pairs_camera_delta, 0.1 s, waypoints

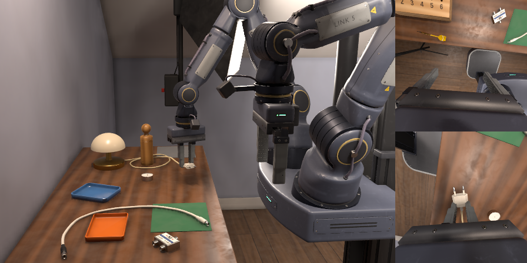R -35 99 1352, 0 97 25, -91 10 -40, 21. L 133 63 785, 0 97 24, -9 -24 97, 110. Base. Camera 490, 0 -97 -24

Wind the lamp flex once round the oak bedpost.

R: position x=+22 y=+29 z=-85 rotation rx=-0.4 ry=+0.3 rz=+0.0 grip=-21 | L: position x=+0 y=+0 z=+0 rotation rx=+0.0 ry=+0.0 rz=+0.1 | base forward=+0 left=+1 turn_left=+0.0
